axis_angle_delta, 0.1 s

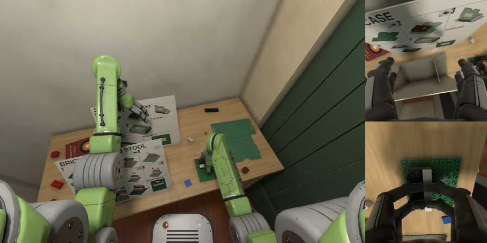R 401 -137 32, 1 1 -100, -98 -19 -1, 0, tips 18 -10 129, 18 3 126, -18 5 127, -18 -6 127. L 518 235 302, 0 0 -100, -1 -100 0, 126, tips 18 74 147, 18 -74 147, -18 -74 147, -18 74 147. Base. Head 0 55. Camera 104 0 863, 57 0 -82, 0 -100 0

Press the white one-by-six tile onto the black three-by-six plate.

right position: -0.3 -0.1 0.6; rotation: -0.76 0.64 -0.08 0.4; thumb: 0.0 0.5 -0.3; index: 0.0 -0.4 -0.2; middle: 0.0 -0.7 -0.2; ring: 0.0 0.8 -0.2
left position: 0.0 0.0 0.1
base: 0.0 0.0 0.0
head: 0.1 0.0
